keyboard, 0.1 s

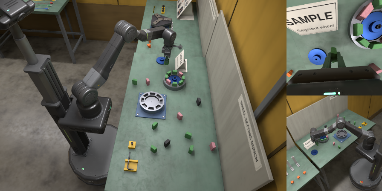R 184 1003 1181, 0 100 0, -16 1 -99, 17. Base. Camera 1949, 0 77 64, 100 0 0

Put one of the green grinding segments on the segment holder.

> a9 r9 s24 x17
